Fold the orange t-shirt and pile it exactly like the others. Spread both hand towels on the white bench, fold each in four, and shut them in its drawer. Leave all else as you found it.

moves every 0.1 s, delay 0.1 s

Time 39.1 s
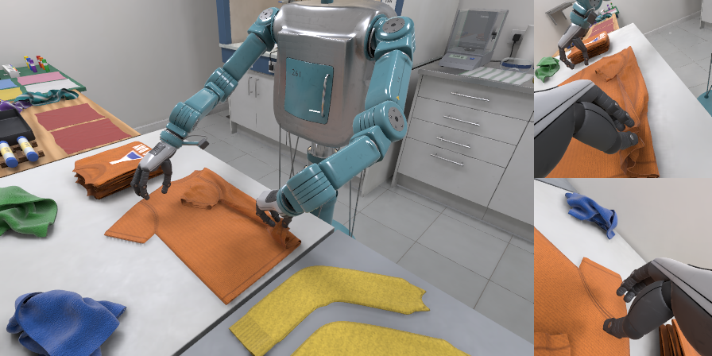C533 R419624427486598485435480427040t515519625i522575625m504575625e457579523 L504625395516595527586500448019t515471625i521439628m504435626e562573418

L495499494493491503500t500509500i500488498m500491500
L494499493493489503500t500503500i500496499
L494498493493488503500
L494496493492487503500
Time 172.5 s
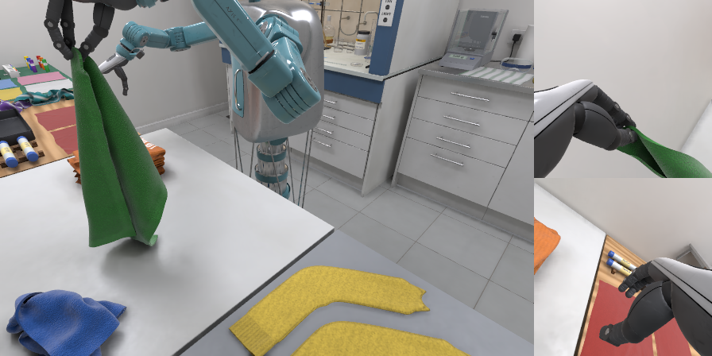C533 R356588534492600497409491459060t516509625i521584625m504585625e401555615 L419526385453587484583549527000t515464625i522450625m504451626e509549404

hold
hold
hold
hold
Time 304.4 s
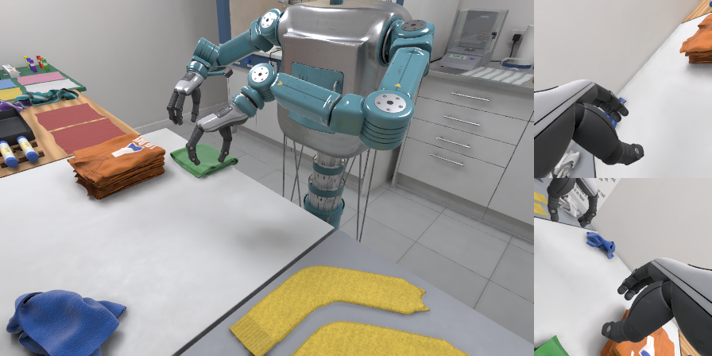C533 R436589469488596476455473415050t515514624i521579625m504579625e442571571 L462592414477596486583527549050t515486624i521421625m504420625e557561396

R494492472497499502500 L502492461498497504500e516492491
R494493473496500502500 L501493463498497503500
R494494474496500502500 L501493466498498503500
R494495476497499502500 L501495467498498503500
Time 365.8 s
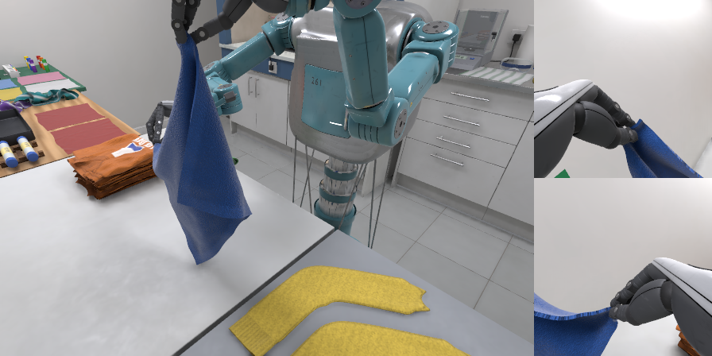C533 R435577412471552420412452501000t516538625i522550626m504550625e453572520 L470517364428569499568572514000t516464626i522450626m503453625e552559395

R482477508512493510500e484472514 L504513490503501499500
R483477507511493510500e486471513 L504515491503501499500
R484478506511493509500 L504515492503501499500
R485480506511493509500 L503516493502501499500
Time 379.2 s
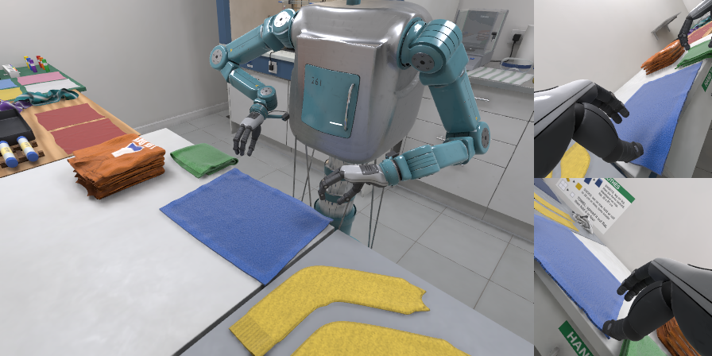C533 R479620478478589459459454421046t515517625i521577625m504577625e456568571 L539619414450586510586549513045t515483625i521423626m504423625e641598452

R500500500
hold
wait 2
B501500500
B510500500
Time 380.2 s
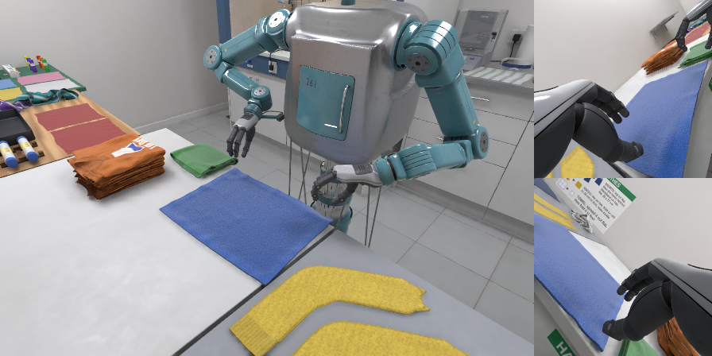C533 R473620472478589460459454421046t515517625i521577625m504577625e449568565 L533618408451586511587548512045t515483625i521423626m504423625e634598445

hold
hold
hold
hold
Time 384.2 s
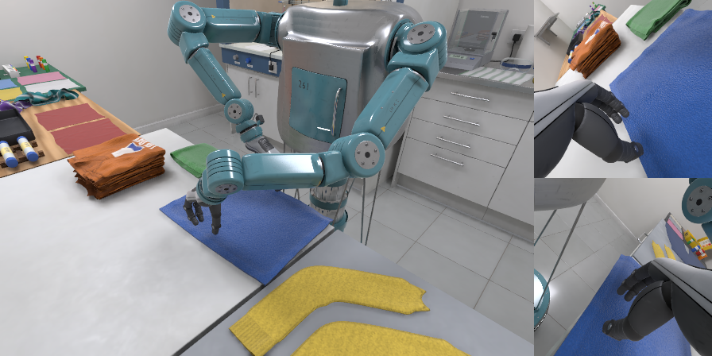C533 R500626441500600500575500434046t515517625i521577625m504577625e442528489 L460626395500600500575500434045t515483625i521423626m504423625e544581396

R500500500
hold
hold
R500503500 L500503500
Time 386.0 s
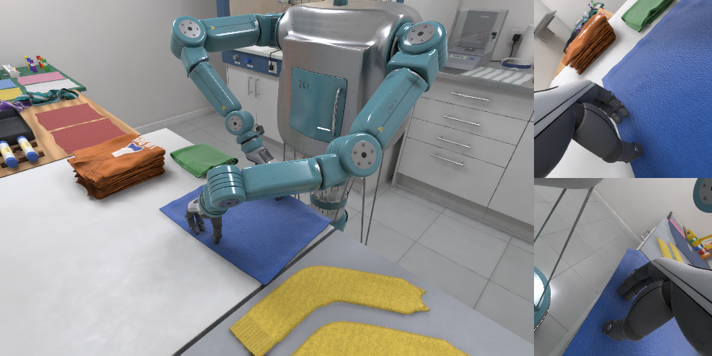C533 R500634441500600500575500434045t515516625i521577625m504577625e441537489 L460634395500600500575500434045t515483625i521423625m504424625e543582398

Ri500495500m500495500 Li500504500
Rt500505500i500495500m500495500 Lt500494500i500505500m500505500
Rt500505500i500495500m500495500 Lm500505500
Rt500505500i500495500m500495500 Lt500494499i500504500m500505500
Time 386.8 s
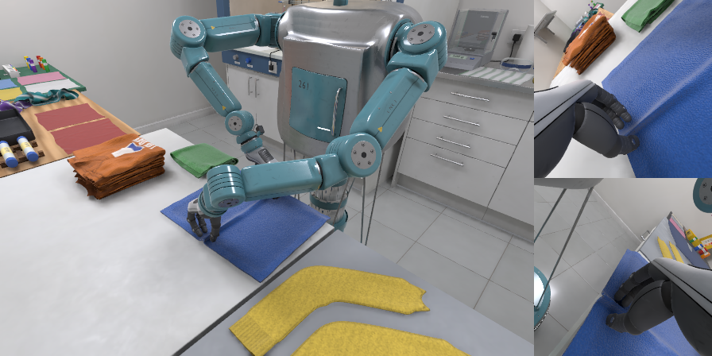C533 R500634441500600500575500434022t515528625i521565626m504565625e441537489 L460634395500600500575500434021t515472624i521435625m504436625e543582398

Rt500506499i500494500m500495500 Lt500495500i500505500m500505500
Rt500507499i500494500m500495500 Li500505500m500505500
Ri500494500m500495500 Lt500495500i500505500m500505500
Rt500505500i500494500m500495500 Lt500494500i500505500m500505500
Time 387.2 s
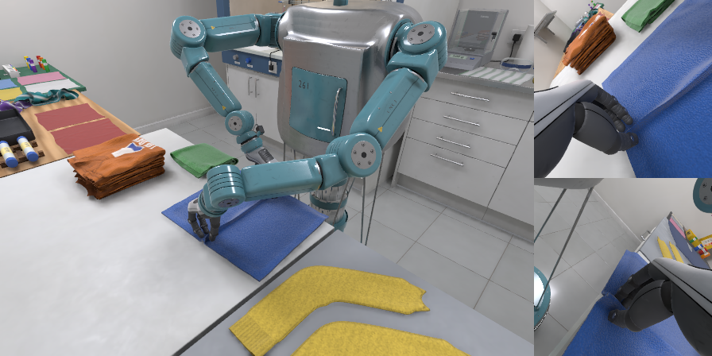C533 R500634441500600500575500434010t515534624i521558626m504559625e441537489 L460634395500600500575500434013t515468625i521440626m504441626e543582398

Rt500505500i500493499m500495500 Lt500494500i500506500m500506500
Rt500506500i500492499m500494500 Lt500493500i500506500m500506500
Rt500504499i500492498m500494499 Lt500493499i500507499m500506499
Rt500503499i499497499m500494499 Lt500497499i500508499m500507499
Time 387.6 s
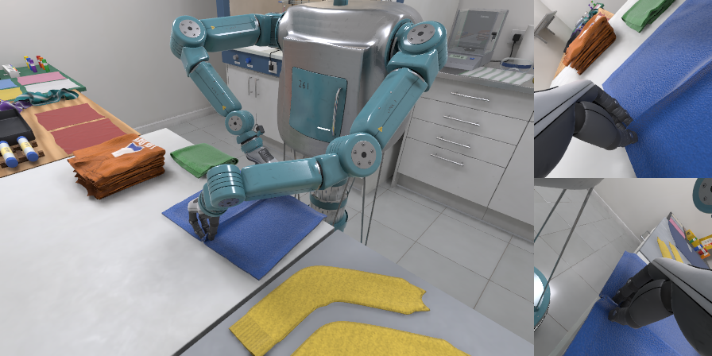C533 R500634441500600499575500434004t515535626i522554627m504554626e441537489 L460634396500600500575500434005t515465626i521444627m504446627e543582398

Rm500494499 Li500509498m500507499
Rt500506499i499496499m500499500 Lt500491498i499505498m501503498
Rt501510498i499493498m500499499 Lt501485496i499506497m501503497
Rt501514496i499490497m500498498 Lt501480495i498508497m501504497
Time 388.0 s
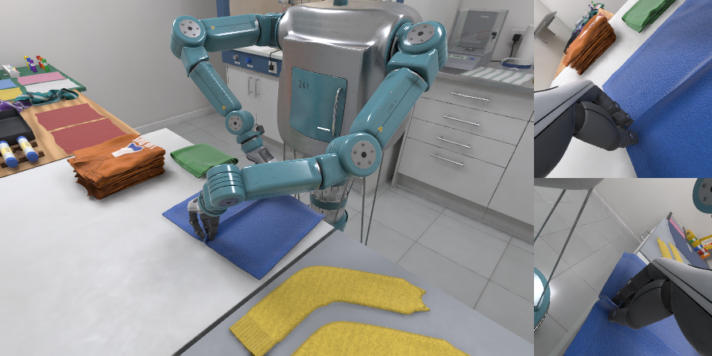C533 R500634441500600499575500434003t515534626i521553626m504551626e441537489 L460634396500600500575500434003t515467626i522448626m504449626e543582398

Rt502517495i499489496m500496498 Li499508497
hold
Lm500506498
hold
Li499509496
Lt501481494
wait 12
R499496501 L501497500
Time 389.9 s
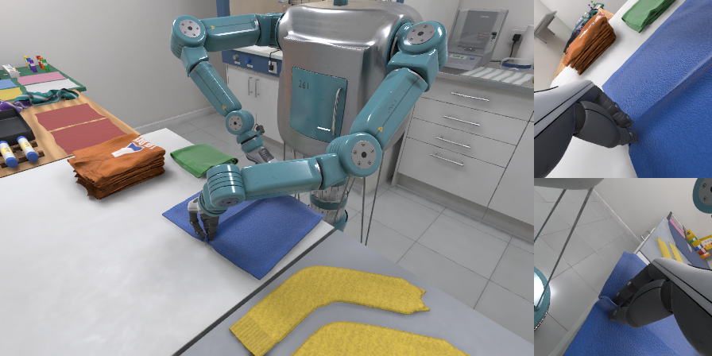C533 R500634441500600500575500434002t515535626i522552626m504551625e441537489 L460634396500600500575500434001t516465626i521449626m504450626e543582398

R499489501 L500490500
R498484501 L499485501
R499483502 L499482501
R498482502 L498481502
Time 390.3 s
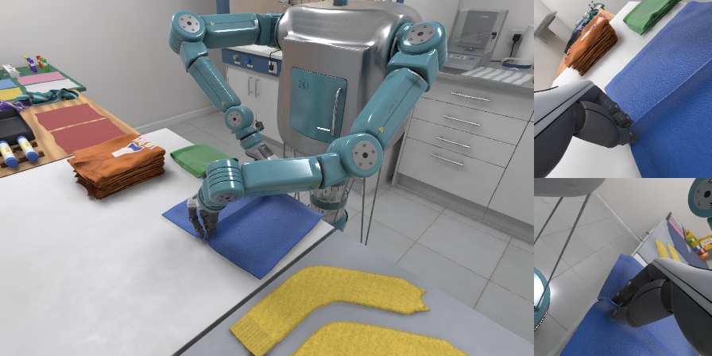C533 R500630441500600500575500434001t515535625i522552626m504551626e441533489 L460630396500600500575500434000t516465626i521449626m504450626e543581397

R498481502 L497481502
R497480502 L497480503500501500500
R497479503501501500500 L497479504
R497478503 L495477505500501500500
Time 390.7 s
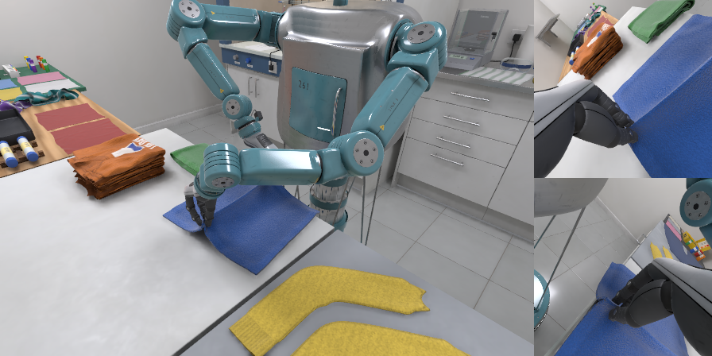C533 R499622442500600500575500434001t515536625i522552626m504551626e441524490 L459622397500600500575500434000t516465626i521449626m504450626e543579396

R497477504500501500500 L494476505500501500500
R495476504500501500500 L493475506500502500500
R494475505 L492475507
R495474505500501500500 L492475507500501500500
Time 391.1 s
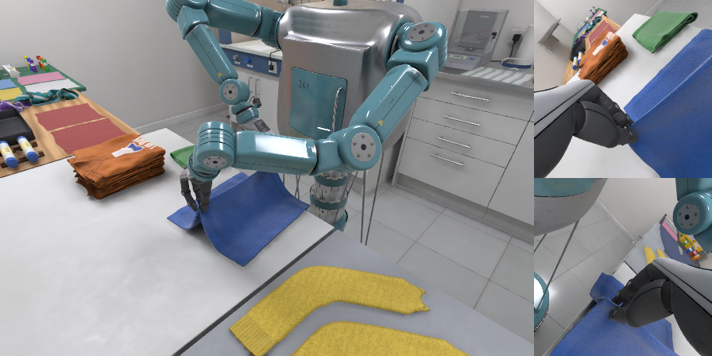C533 R497613444500600500574500432001t515536625i522552626m504551626e444512493 L457612399500600500574500433000t516465626i521449626m504450626e540576395

R494475505 L492475507500501500500
R493475505500502500500 L491475508500502500500
R494476505e515470510 L491475508
R494477505501502500500e509477515 L491476507500502500500
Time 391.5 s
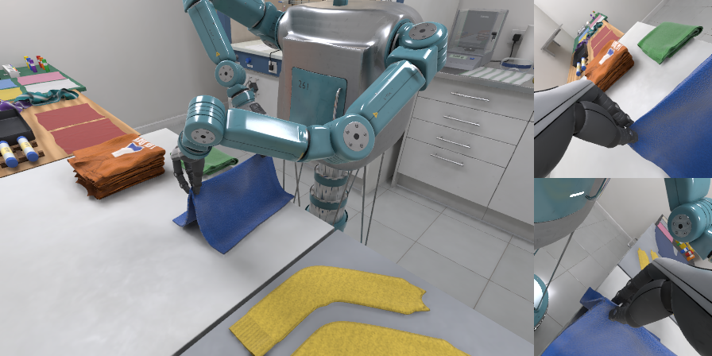C533 R494602446500600500572500431001t515536625i522552626m504551626e450497496 L453602402500600500572500431000t516465626i521449626m504450626e536570396

R493478506e505482518 L491478507
R493480506e503485519 L491480508
R493481506500502500500e502487519 L491480508501501500500
R494482505e501490519 L491481507500502500500e491482501
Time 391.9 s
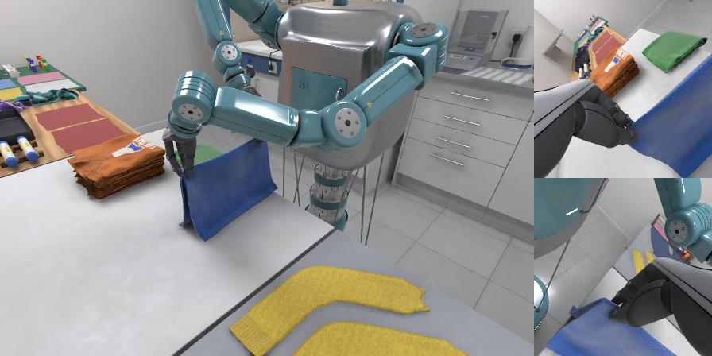C533 R492592448500600500571500430001t515536625i522552626m504551626e453489503 L449592405500600500571500430000t516465626i521449626m504450626e531564397

R493483505e501491519 L491483507500502500500e493480499
R494484505501501500500e500493517 L492485507e494481499
R494485504501502500500e500493517 L492485506500501500500e494481500
R494486504e500494516 L493486506e494481501
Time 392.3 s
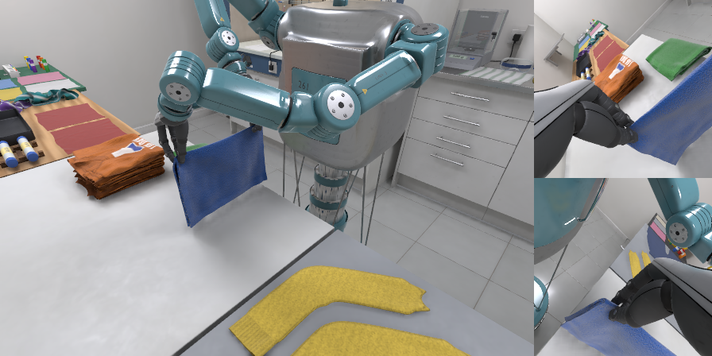C533 R489585450500600500570500428001t515536625i522552626m504551626e453485511 L446585408500600500570500428000t516465626i521449626m504450626e527556397

R494488505500501500500e500495515 L493488506500501500500e495483501
R497493503 L496492504
hold
hold
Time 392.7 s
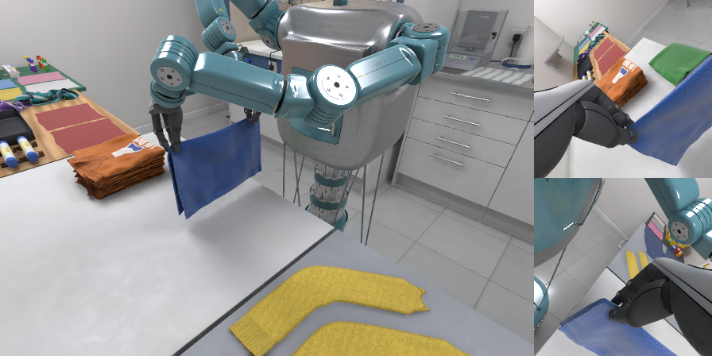C533 R487580452500600500569500427001t515536625i522552626m504551626e453483516 L443580411500600500569499427000t516465626i521449626m504450626e525549398

hold
hold
hold
hold
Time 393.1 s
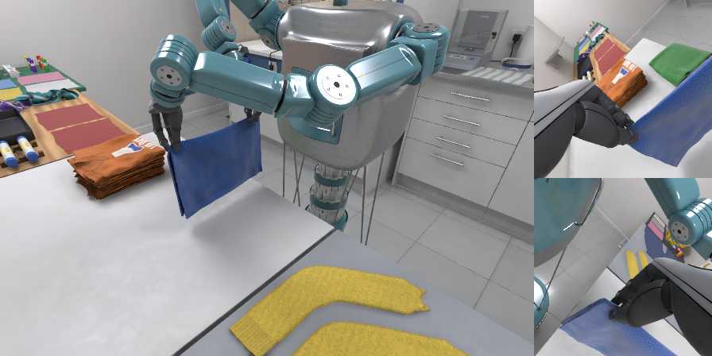C533 R487580452500600500569500427001t515536625i522552626m504551626e453483516 L443580411500600500569500427000t516465626i521449626m504450626e525549398

hold
hold
hold
hold
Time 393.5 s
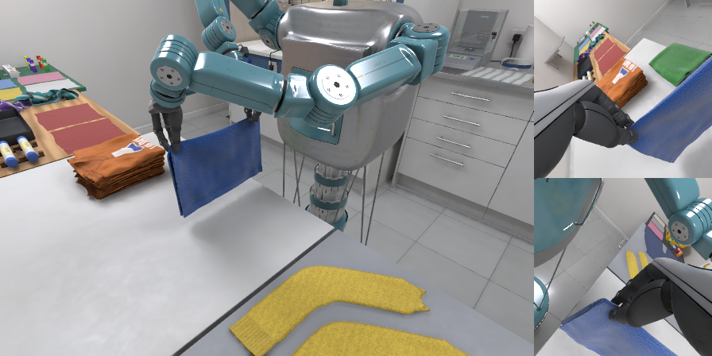C533 R487580452500600500569500427001t515536625i522552626m504551626e453483516 L443580410500600500569500427000t516465626i521449626m504450626e525549397

hold
hold
hold
hold
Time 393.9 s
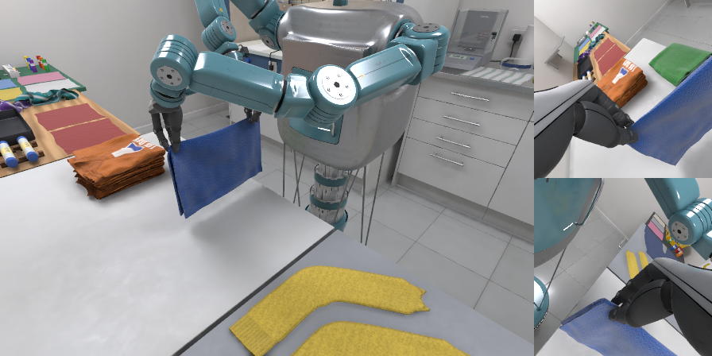C533 R487580452500600500569500427001t515536625i522552626m504551626e453483516 L443580410500600500569500427000t516465626i521449626m504450626e525549397

hold
hold
hold
hold
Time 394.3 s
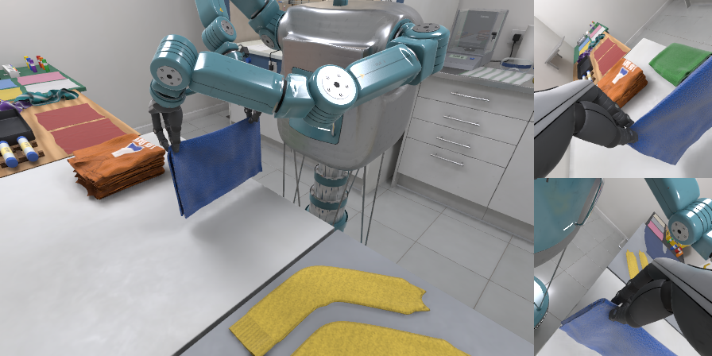C533 R487580452500600500569500427001t515536625i522552626m504551626e453483516 L443580410500600500569500427000t516465626i521449626m504450626e525549397

hold
hold
hold
hold
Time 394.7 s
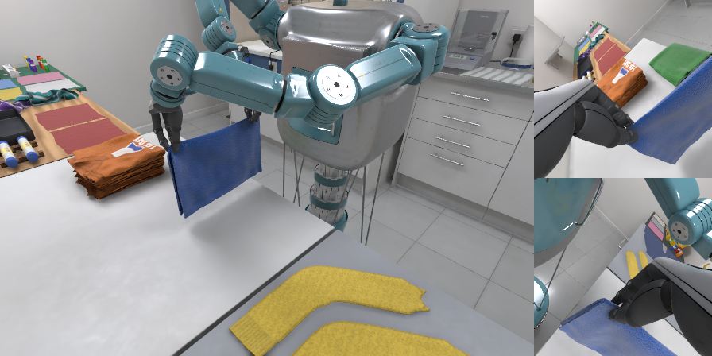C533 R487580452500600500569500427001t515536625i522552626m504551626e453483516 L443580410500600500569500427000t516465626i521449626m504450626e525549397

hold
hold
hold
hold
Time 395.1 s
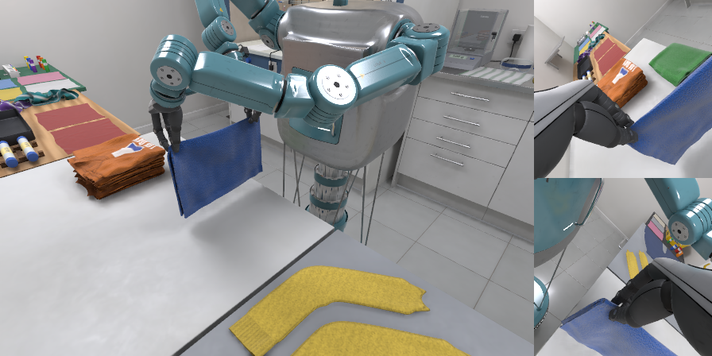C533 R487580452500600500569500427001t515536625i522552626m504551626e453483516 L443580410500600500569500427000t516465626i521449626m504450626e525549397

hold
hold
hold
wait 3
R499506498 L498506498501500501500
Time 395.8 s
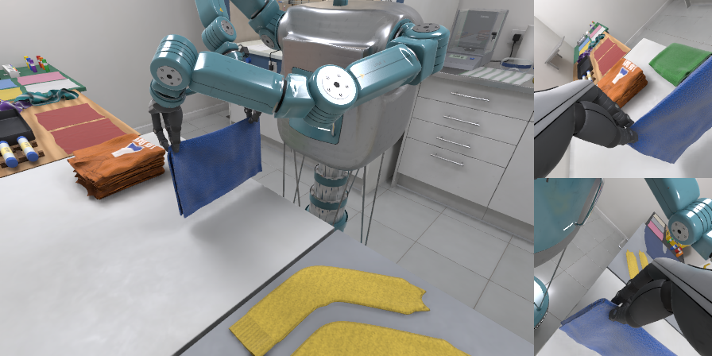C533 R487580452500600500569500427001t515536625i522552626m504551626e453483516 L443580410500600500569500427000t516465626i521449626m504450626e525549397

R498512496 L498513496502500502500e504504496
R498515496 L499516495503500503500e506507494
R500515496 L501515495503500503500e507510494
R502515496500501500500 L503515496503500503500
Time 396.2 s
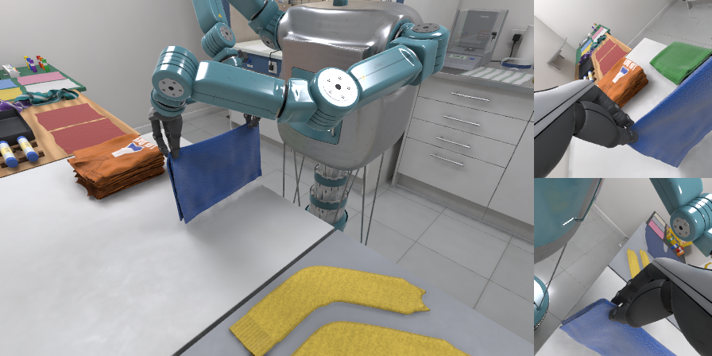C533 R487584451500600500569500427001t515536625i522552626m504551626e451485513 L442584409498600502569503427000t516465626i521449626m504450626e527551396

R504515495500502500500 L505515494503500503500
R507514493500503500500 L507515492503500503500
R509514492 L508515491503500503500
R509515491499502500500 L509515490503500503500
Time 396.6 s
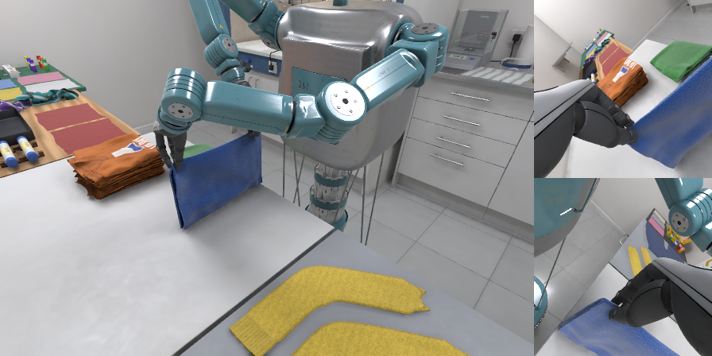C533 R488591449500600501567500426001t515536625i522552626m504551626e450489507 L444590407494600507568509428000t516465626i521449626m504450626e530557394

R509516490499503500500 L510516490503500502500
R510516490 L510516490503500502500
R510516490500501500500 L510516489503500503500
R510516489500501500500 L511516489503500503500
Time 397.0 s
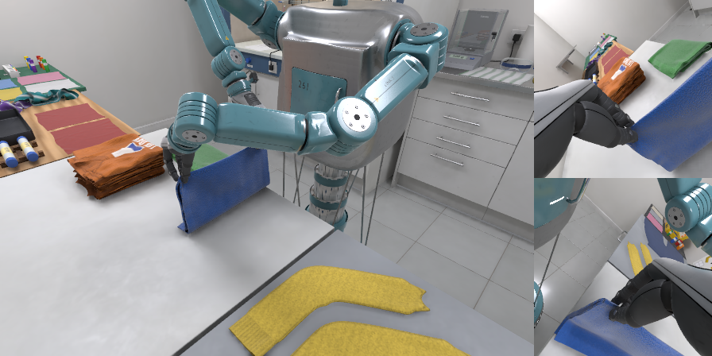C533 R492597445500600500564500424001t514536625i522552626m504551626e450494499 L448597403490599511568515428000t516464626i521449626m504450626e536563391

R511516489 L511517488503500502500
R511516489500501500500 L511517488503500502500
R511516489500502500500 L512517488503500503500
R512517488 L512516488502500503500
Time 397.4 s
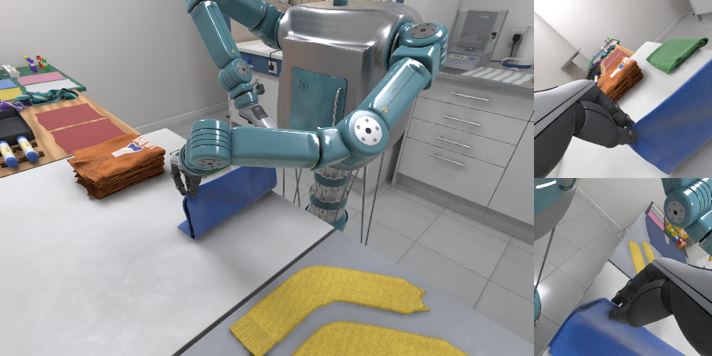C533 R496604440500600500564500423001t514536625i522552626m504551626e451500491 L452604398486598515567521429000t516464626i521449626m504450626e541568389

R512517488499501500500 L512517487503500503500
R512516487499501500500 L512517487503500503500
R512516488500501500500 L512517487503500503500
R512516488500502500500 L512516488502500502500
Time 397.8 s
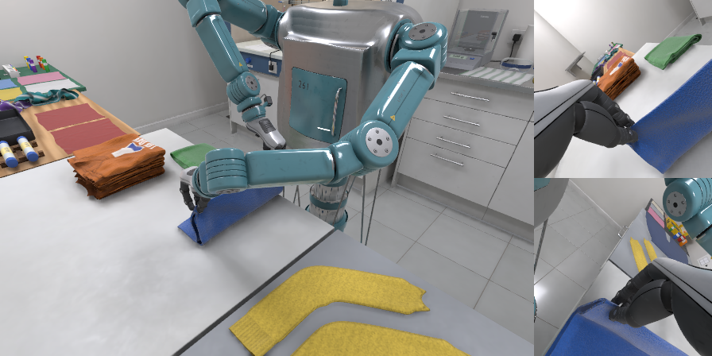C533 R501611435500600500562500422001t514536625i522552626m504551626e453506483 L457611393482596519566527430000t516464626i521449626m504450626e546573387

R511516488 L512516488503500502500
R511515489 L512516488503500503500
R511514489 L511515488503500503500
R511514489 L511514488503500503500
